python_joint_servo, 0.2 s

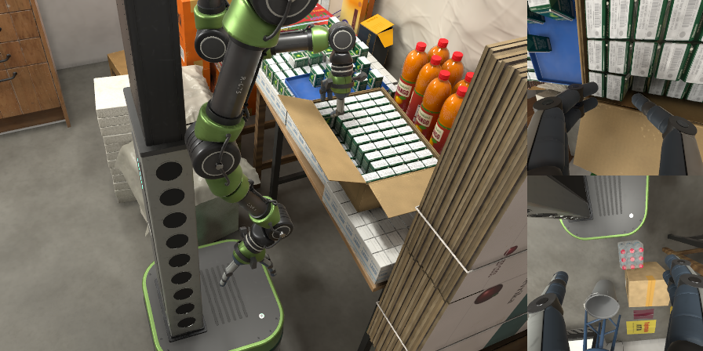R joints 1 -24 59 -1 -75 -1, 56 -221 700, 0 0 -100, 100 0 0, 126, tips 0 -75 146, 12 74 147, -12 74 147. L joints -20 -5 105 21 -92 110, 415 100 998, 3 31 -95, -3 -95 -31, 46, tips 0 32 145, 12 -31 147, -12 -31 147. Torso joints 842. Base. Camera -231 -987 1976, 26 64 -72, 94 -33 5
right.servo_j([0.022, -0.418, 1.025, -0.011, -1.304, -0.014])
right.gripper.move(0.126)
right.move_thumb(0.000, -0.075, 0.146)
right.move_index(0.012, 0.074, 0.147)
right.move_middle(-0.012, 0.074, 0.147)
left.servo_j([-0.353, -0.080, 1.834, 0.360, -1.607, 1.927])
left.gripper.move(0.046)
left.move_thumb(0.000, 0.032, 0.145)
left.move_index(0.012, -0.031, 0.147)
left.move_middle(-0.012, -0.031, 0.147)
torso.move(0.842)
base.move(0.000, 0.000, 0.000)

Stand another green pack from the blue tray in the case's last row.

right.servo_j([0.019, -0.418, 1.026, -0.009, -1.305, -0.012])
left.servo_j([-0.266, -0.096, 1.889, 0.362, -1.748, 1.632])
left.gripper.move(0.048)
left.move_index(0.012, -0.032, 0.147)
left.move_middle(-0.012, -0.032, 0.147)
